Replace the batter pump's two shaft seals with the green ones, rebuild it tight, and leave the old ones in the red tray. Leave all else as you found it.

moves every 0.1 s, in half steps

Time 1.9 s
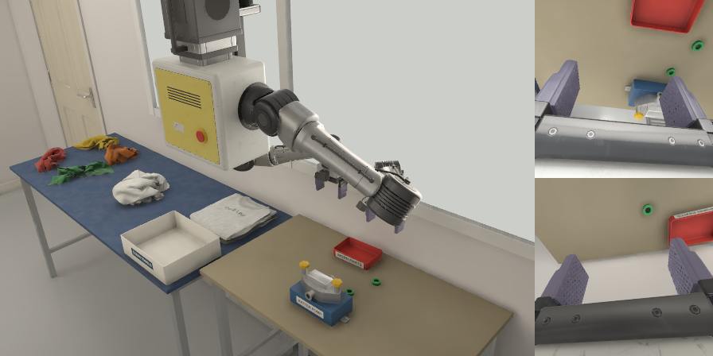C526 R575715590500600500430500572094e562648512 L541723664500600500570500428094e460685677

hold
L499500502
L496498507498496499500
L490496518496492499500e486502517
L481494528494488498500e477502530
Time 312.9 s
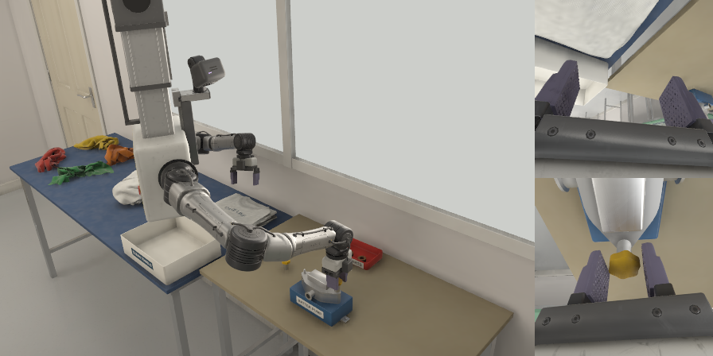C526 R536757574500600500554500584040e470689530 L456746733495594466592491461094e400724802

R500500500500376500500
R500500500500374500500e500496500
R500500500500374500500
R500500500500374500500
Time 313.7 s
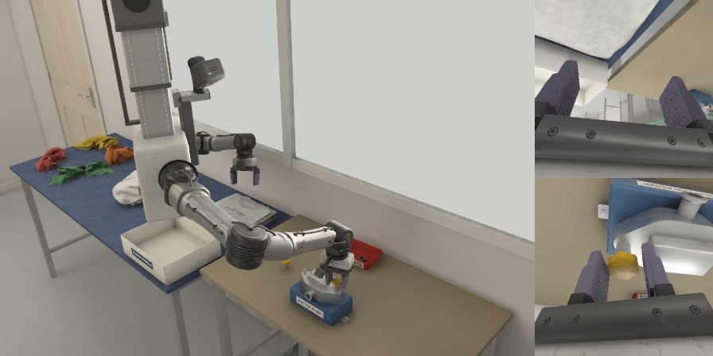C526 R536757574500600500407500536040e470688530 L456746733495594466592491461094e400725802

R500498500500374500500
R500500500500374500500
R500500500500374500500
R500500500500374500500e500496500
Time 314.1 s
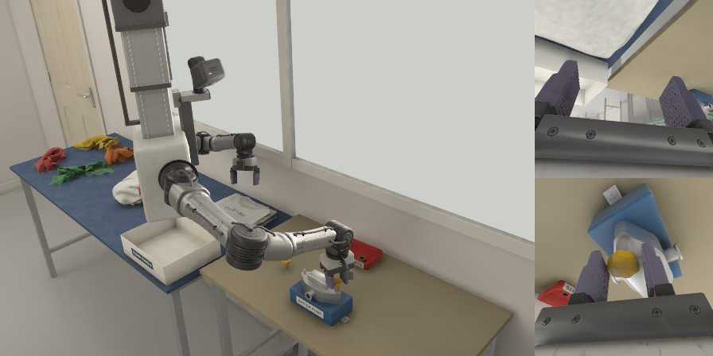C526 R536757574500600500413500450040e470689530 L456746733495594466592491461094e400725802

R500500500500374500500
R501500498501376498500
R500502500500384500480
R500500500500424500500
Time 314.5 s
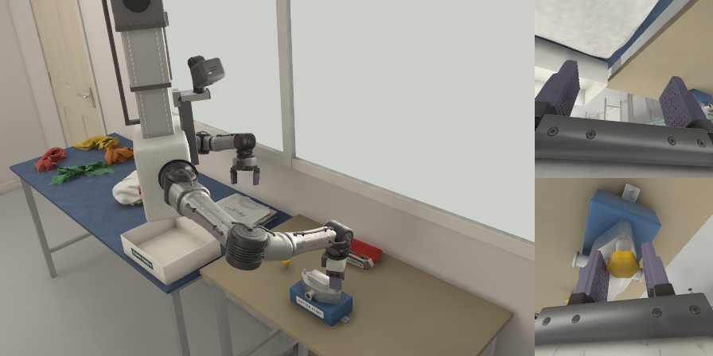C526 R536757573500600500482500402040e470688530 L456746733495594466592491461094e400724802

R502498501500468500500
hold
hold
hold
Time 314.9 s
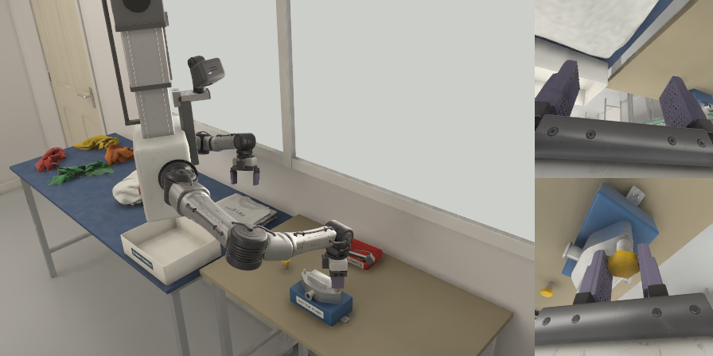C526 R536757574500600500496500400032e470688531 L456746733495594466592491461094e400724802

hold
hold
R500500500500546500500e498496499
R500500500500592500500
R500500500500614500500
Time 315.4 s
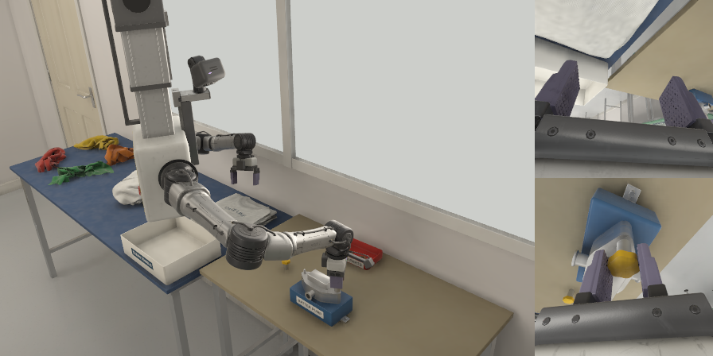C526 R536757574500600500466500406032e470688530 L456746733495594466592491461094e400724802

R500500500500616500500
R500500500500616500500e498498499
R500500500500616500500
R500500500500616500500
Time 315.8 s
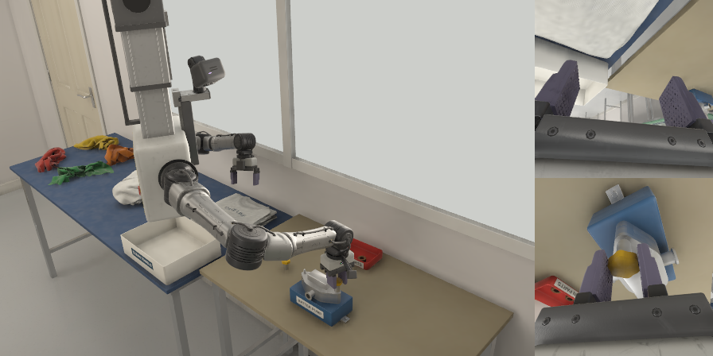C526 R536757574500600500413500451032e470688530 L456746733495594466592491461094e400724802

R500500500500616500500
R500500500500616500500e500498500
R500500500500616500500
R500500500500616500500
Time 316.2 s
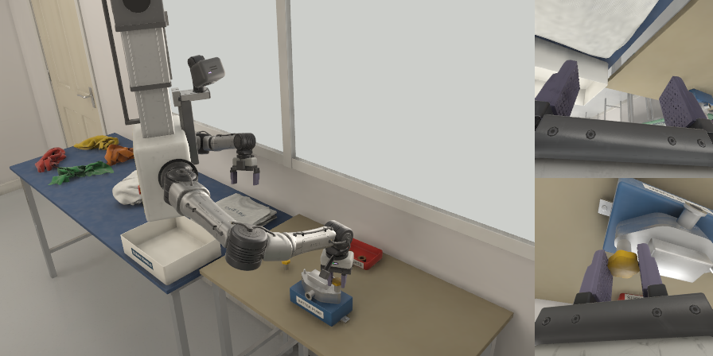C526 R536757573500600500409500541032e470688530 L456746733495594466592491461094e400724802

R500500500500616500500
R500500500500616500500e504496501
R500500500500616500500
R500500500500616500500
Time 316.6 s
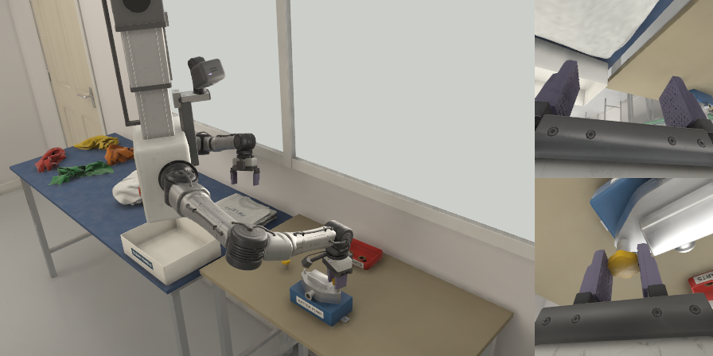C526 R536757574500600500458500591032e470688530 L456746733495594466592491461094e401725802

R500500500500616500500
R500500500502616501500
R500500500502616501500
R500500500500616500500e502496501
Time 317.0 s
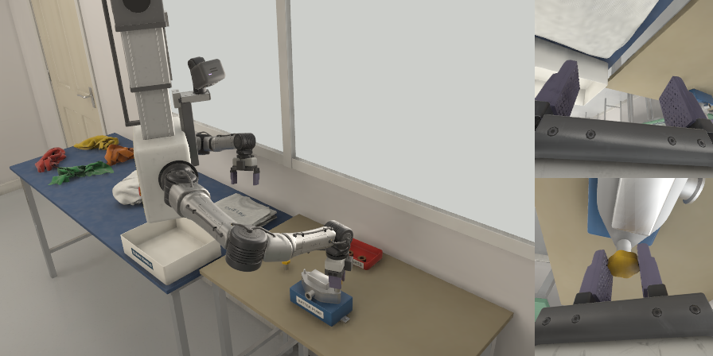C526 R536757574500600500547500588032e470689530 L456746733495594466592491461094e401725802

R500500500500616500500
R500500500502616501500
R500500500500616500500
R500500500500616500500
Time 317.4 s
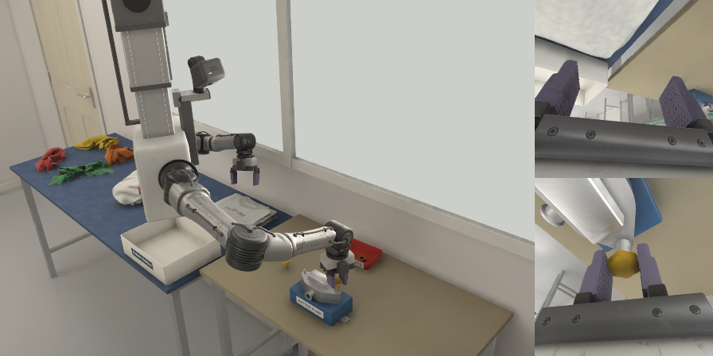C526 R536757574500600500597500526032e470689530 L456746733495594466592491461094e400724802

R500500500500616500500e498498499
R500500500500616500500
R500500500500608500510
R500500500500570500509
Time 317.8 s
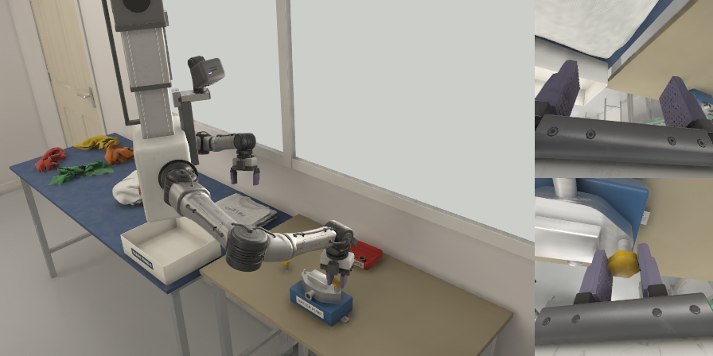C526 R536757574500600500590500456032e470690530 L456746733495594466592491461094e400725802

R500500500500530500500
hold
hold
hold
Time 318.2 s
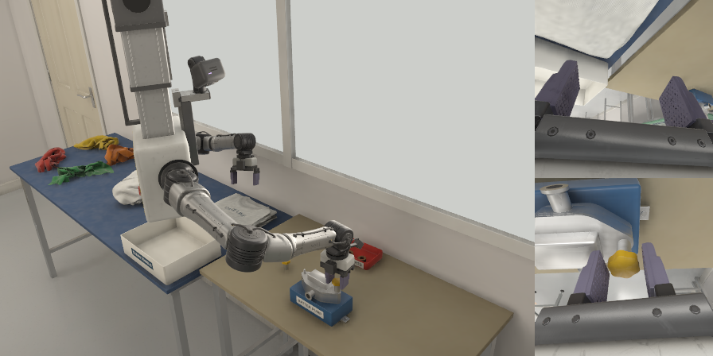C526 R536757574500600500578500437041e470690530 L456746733495594466592491461094e400725802

hold
hold
R500500500500450500500
R498500499500400500500e498496499
R498500499500376500500
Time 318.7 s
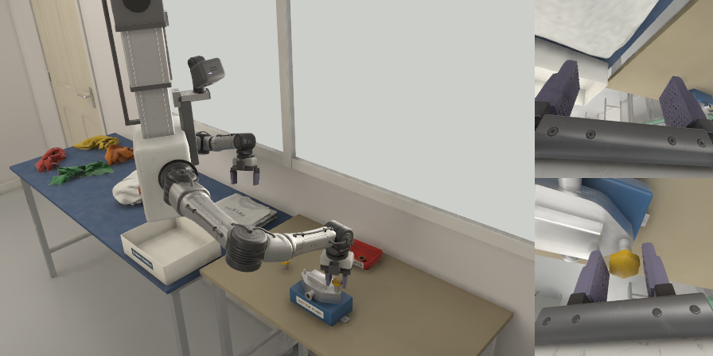C526 R536757574500600500597500477041e470690530 L456746733495594466592491461094e400724802

R500500500500376500500
R500502500500374500500
R500500500500374500500e500496500
R500500500500374500500
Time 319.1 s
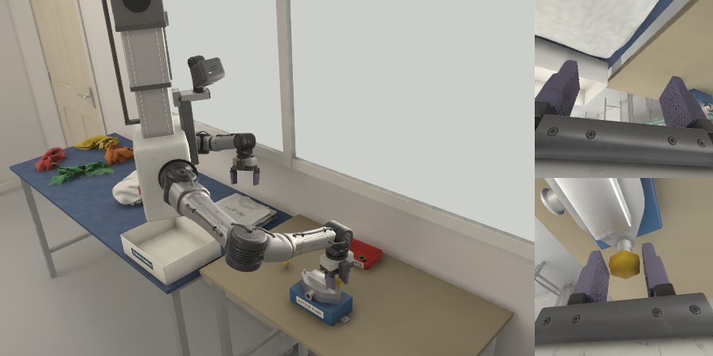C526 R535757574500600500586500552041e470689530 L456746733495594466592491461094e400724802

R502498501500374500500
R500502500500374500500
R500500500500374500500e504492501
R500500500500374500500
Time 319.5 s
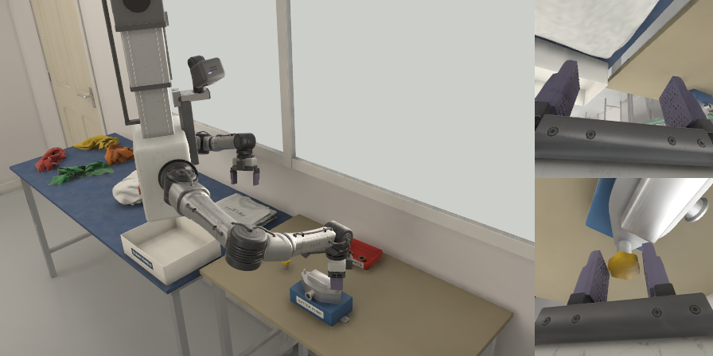C526 R536758574500600500502500600041e470689530 L456746733495594466592491461094e400724802

R501498498500374500500
R500500500500374500500
R500502500500374500500
R500500500500374500500
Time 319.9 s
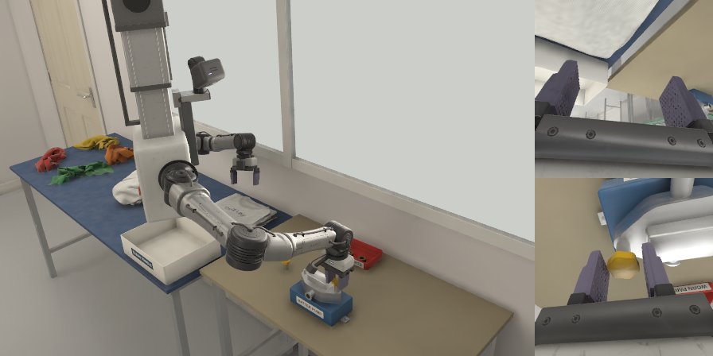C526 R536757574500600500431500573041e470689530 L456746733495594466592491461094e400725802

R500498500500376500500e500496500
R500500500500376500500
R500500500500374500500
R500500500500374500500
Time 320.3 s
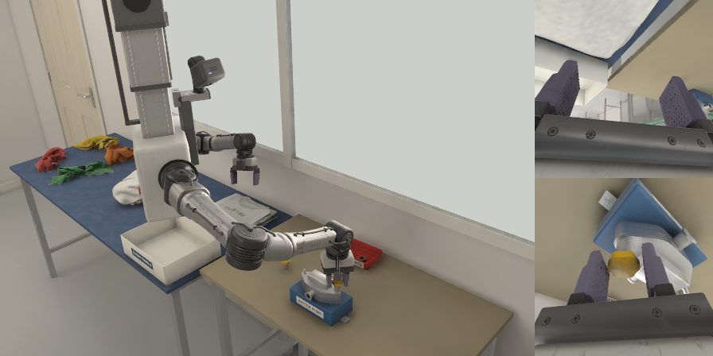C526 R536757574500600500400500493041e470689530 L456746733495594466592491461094e400724802

R500500500500374500500e498496499
R500500500500374500500
R500500500501374498500
R500500500501374498500
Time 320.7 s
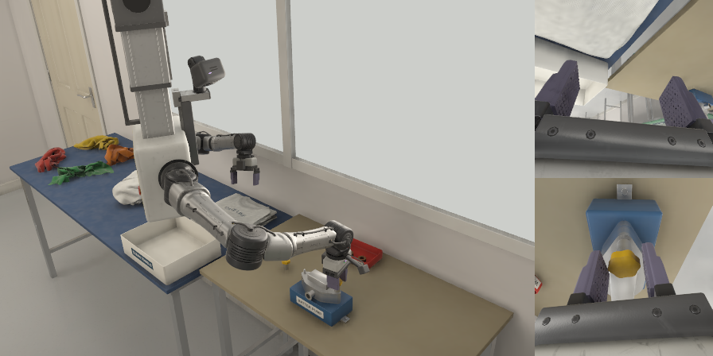C526 R536757574500600500443500418041e470688530 L456746733495594466592491461094e400724802

R500500500500382500480e498496499
R500500500500424500500
R500500500500470500500
hold
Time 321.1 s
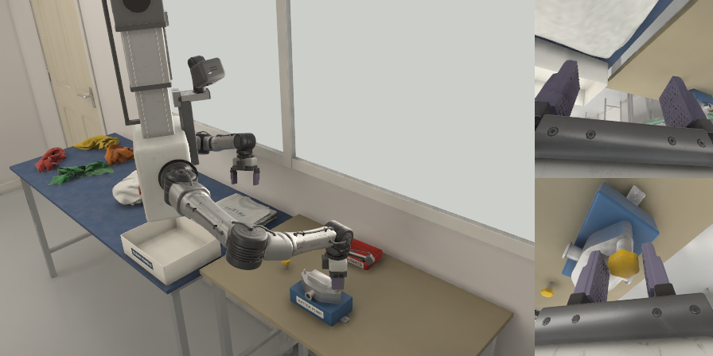C526 R536757574500600500496500400041e470688530 L456746733495594466592491461094e400724802

R500500500
hold
hold
hold
